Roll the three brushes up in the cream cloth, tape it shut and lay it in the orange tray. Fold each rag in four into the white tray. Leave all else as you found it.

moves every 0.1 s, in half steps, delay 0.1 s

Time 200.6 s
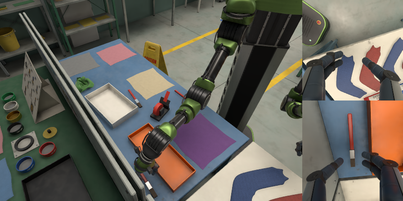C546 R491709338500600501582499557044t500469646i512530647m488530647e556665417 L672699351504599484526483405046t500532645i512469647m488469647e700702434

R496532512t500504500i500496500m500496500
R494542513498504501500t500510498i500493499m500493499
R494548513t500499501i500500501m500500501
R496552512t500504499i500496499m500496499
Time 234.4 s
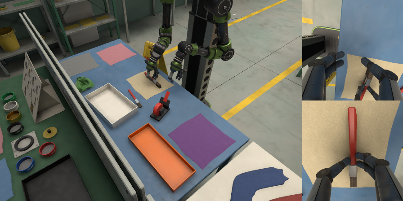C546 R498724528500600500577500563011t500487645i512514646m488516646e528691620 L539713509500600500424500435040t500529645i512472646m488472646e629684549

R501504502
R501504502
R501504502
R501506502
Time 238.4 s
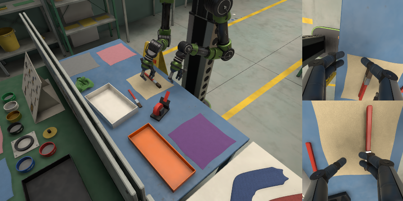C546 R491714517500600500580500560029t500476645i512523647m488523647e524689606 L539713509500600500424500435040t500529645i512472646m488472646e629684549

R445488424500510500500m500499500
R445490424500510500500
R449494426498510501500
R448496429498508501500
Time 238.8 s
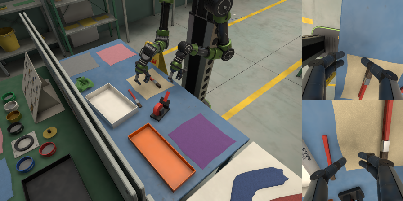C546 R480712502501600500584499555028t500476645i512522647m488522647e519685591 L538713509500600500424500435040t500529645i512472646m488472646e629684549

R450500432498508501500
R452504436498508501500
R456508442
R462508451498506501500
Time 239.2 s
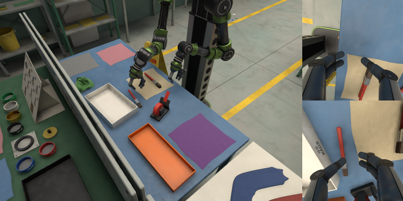C546 R472712490500600500586500551028t500476645i512522647m488522647e514679580 L539713509500600500424500435040t500529645i512472646m488472646e629684549

R470506464
R482504478
R491500489
hold
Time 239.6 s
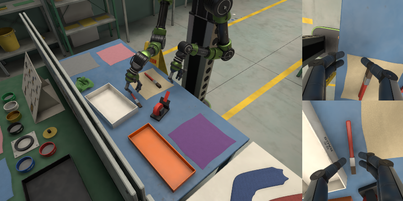C546 R467714484500600500587500549028t500476645i512522647m488522647e511674573 L539713509500600500424500435040t500529645i512472646m488472646e629684549

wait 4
R500500504
hold
hold
hold
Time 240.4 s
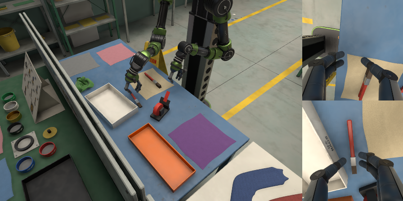C546 R467714483500600499587500549028t500476645i512522647m488522647e510674573 L539713509500600500424500435040t500529645i512472646m488472646e629684549

hold
R499502503
R499508503t500501500
R499512503
R501512502
R501512502
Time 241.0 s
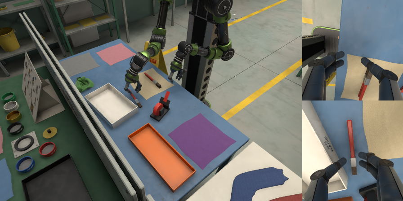C546 R467715483500600499587500549028t500477645i512522647m488522647e510674573 L539713509500600500424500435040t500529645i512472646m488472646e629684549

R501512502
R499512503
R499512503
R500514504
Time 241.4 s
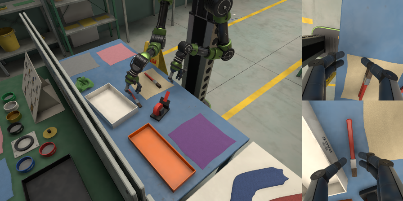C546 R467717483500600499587500549027t500477645i512522647m488522647e511674573 L539713509500600500424500435040t500529645i512472646m488472646e629684549

R502514503
R502514503
R501512502501500502500
R499512503
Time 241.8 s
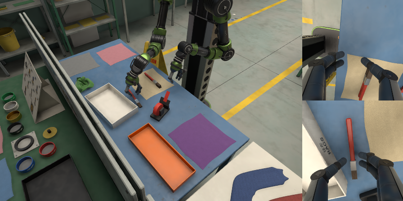C546 R467720484500600499587500549027t500477645i512522647m488522647e511674573 L539713509500600500424500435040t500529645i512472646m488472646e629684549

R499512503
R501514502
R501514502
R501512502
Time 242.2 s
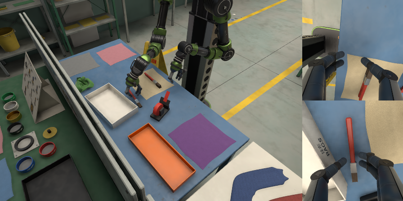C546 R467722484499600500587501549027t500477645i512522647m488522647e511674573 L539713509500600500424500435040t500529645i512472646m488472646e629684549

R499512503
R500512504
R500514504
R501514502
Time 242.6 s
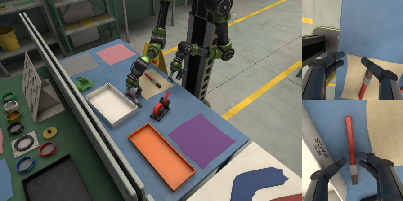C546 R466725484499600500587501549027t500477645i512522647m488522647e511675574 L539713509500600500424500435040t500529645i512472646m488472646e629684549

R501512502
R501510502
R501506502
R501504502
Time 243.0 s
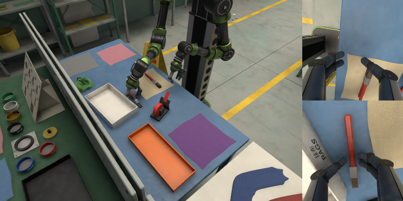C546 R467727484499600500587501549027t500477645i512522647m488522647e511675574 L539713509500600500424500435040t500529645i512472646m488472646e629684549

hold
hold
Ri500499500m500498500
R499498503t500504500i500495500m500494500
hold
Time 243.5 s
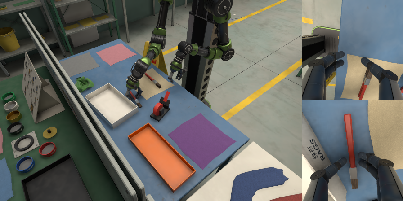C546 R467728484499600500587501549027t500477645i512522647m488521647e511675574 L539713509500600500424500435040t500529645i512472646m488472646e629684549

Rt500504500i500495500m500494500
Rt500504500i500495500m500494500
Rt500504500i500495500m500494500
Rt500504500i500495500m500494500
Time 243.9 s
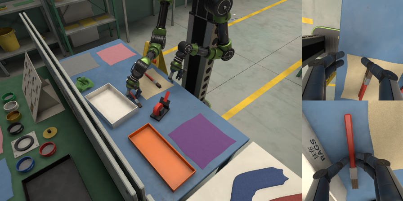C546 R466728484499600500587501549015t500482645i512516647m488514647e511675574 L539713509500600500424500435040t500529645i512472646m488472646e629684549

Rt500505500i500495500m500497500
Rt500499500i500494500m500499499
Rt500504499i500497499m500495498
Rt500509496i500493497m500491496
Rt500516493i500490495m500487495
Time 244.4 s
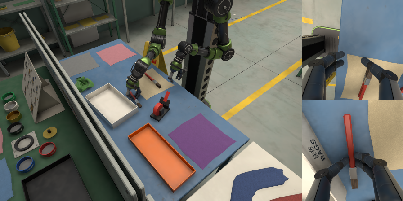C546 R466728484499600500587501549012t500483646i512512648m488512647e511675574 L539713509500600500424500435040t500529645i512472646m488472646e629684549

Rt500516493
Ri500489495m500487495
hold
hold
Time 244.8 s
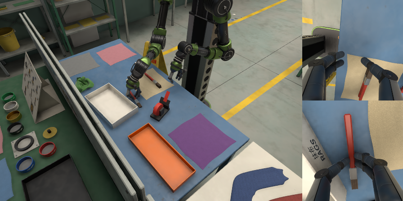C546 R466728484499600500587501549009t500485645i512512647m488511647e511675574 L539713509500600500424500435040t500529645i512472646m488472646e629684549

R502494503
R502490503
R503480505
R505470508
R511460514
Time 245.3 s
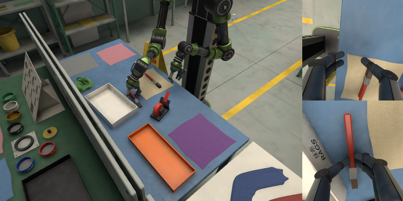C546 R467727484499600500587501549009t500485645i512512647m488511647e511675574 L539713509500600500424500435040t500529645i512472646m488472646e629684549

R516456521
R522454531501498497500
R527456539
R534462550502496499500
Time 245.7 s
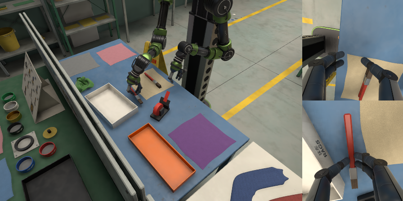C546 R469720487499600500587501549009t500485645i512512647m488511647e512677576 L539713509500600500424500435040t500529645i512472646m488472646e629684549

R539468558500496500500
R543476568500494500500
R546484573
R551490577502494499500
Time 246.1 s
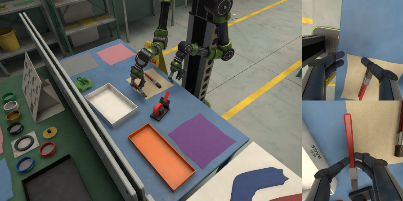C546 R474715494500600500586500551009t500485645i512512647m488511647e516681584 L539713509500600500424500435040t500529645i512472646m488472646e629684549

R553496580502494499500
R553500580502494499500
R553502580502494499500
R551504577
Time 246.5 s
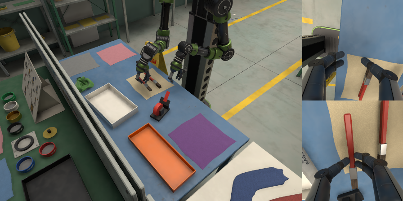C546 R484713509500600500584500554009t500485645i512512647m488511647e521687597 L539713509500600500424500435040t500529645i512472646m488472646e629684549

R550506572500496500500
R546508565500496500500
R541510557
R533512545
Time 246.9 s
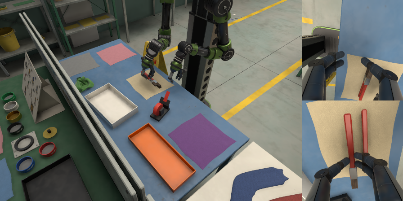C546 R491714520500600500583500556009t500485645i512512647m488511647e525690610 L539713509500600500424500435040t500529645i512472646m488472646e629684549

R525512536
R518510524
R512506516502498499500
R507502507
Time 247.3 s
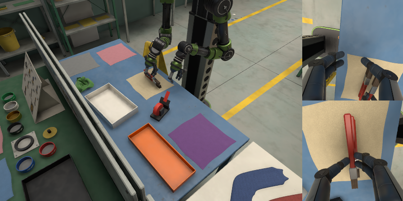C546 R497716528500600500582500557009t500485645i512512647m488511647e527691617 L539713509500600500424500435040t500529645i512472646m488472646e629684549

hold
R502500503
hold
hold
hold
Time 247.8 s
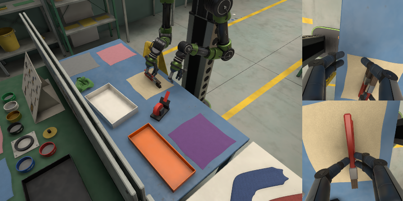C546 R498717529500600501582499558009t500485645i512512647m488511647e527691618 L539713509500600500424500435040t500529645i512472646m488472646e629684549

R501500502
R501504502
R499508503
R500512504498500501500
R500516504
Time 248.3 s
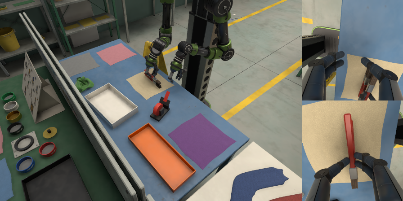C546 R498718529500600501582499558009t500485645i512512647m488511647e527691618 L539713509500600500424500435040t500529645i512472646m488472646e629684549

R500516504
R502512503
R501508502
R501504502
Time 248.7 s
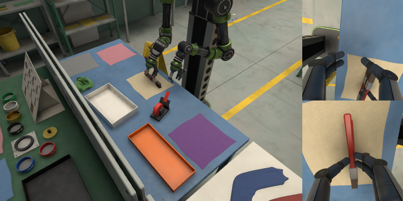C546 R498720530500600500582500558009t500485645i512512647m488511647e528691620 L539713509500600500424500435040t500529645i512472646m488472646e629684549

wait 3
R501500502
R501502502t500514494i500488494
R501504502
R501504502
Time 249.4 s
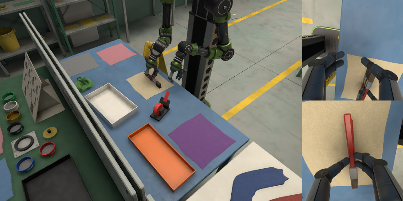C546 R498721530500600500582500558009t500485645i512511646m488511647e528691620 L539713509500600500424500435040t500529645i512472646m488472646e629684549

R501504502
R501504502
R501506502
R501506502
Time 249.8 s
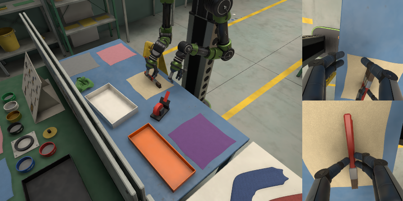C546 R498722530500600500582500558009t500485645i512511646m488511647e528691621 L539713509500600500424500435040t500529645i512472646m488472646e629684549

R501506502
R501498502
hold
hold
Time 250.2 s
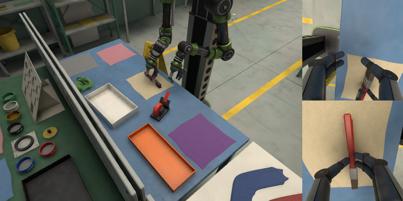C546 R498722530500600500582500558009t500485645i512511646m488511647e528691621 L539713509500600500424500435040t500529645i512472646m488472646e629684549

hold
hold
hold
Rt500508498i500493498m500493498
Rt500501500i500499500m500499500
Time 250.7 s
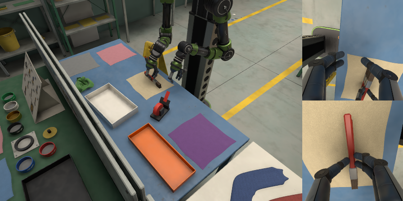C546 R498722530500600500582500558009t500485645i512511646m488511647e528691621 L539713509500600500424500435040t500529645i512472646m488472646e629684549

Rt500499500i500501500m500501500
Rt500498500i500502500m500502500
Rt500499499
hold
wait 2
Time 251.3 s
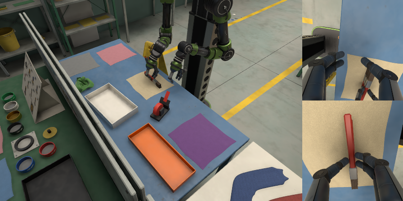C546 R498722530500600500582500558014t500482645i512514646m488513647e528691621 L539713509500600500424500435040t500529645i512472646m488472646e629684549

Rt500497500i500503499m500503499
hold
Ri500504500m500506500
Rt500500501
Rt500497501i500506501m500506501
Rm500504500
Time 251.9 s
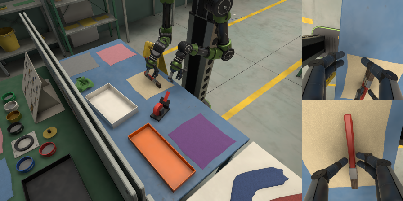C546 R498722530500600500582500558020t500480645i512517646m488517646e528691621 L539713509500600500424500435040t500529645i512472646m488472646e629684549

Rm500503500
hold
Rt500499500i500502500m500501500
Rt500499500i500501500m500501500
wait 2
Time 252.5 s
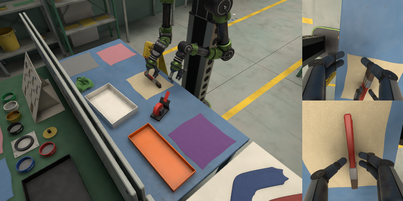C546 R498722530500600500582500558029t500476646i512523647m488523647e528691621 L539713509500600500424500435040t500529645i512472646m488472646e629684549

R501502502
R499504503
R499508503
R498512501
R498518501
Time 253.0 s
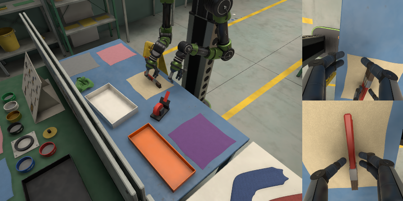C546 R498723530500600500582500558029t500476646i512523647m488523647e528691621 L539713509500600500424500435040t500529645i512472646m488472646e629684549

R499520503
R499520503
R499516503t500501500i500499500m500499500
R498512501
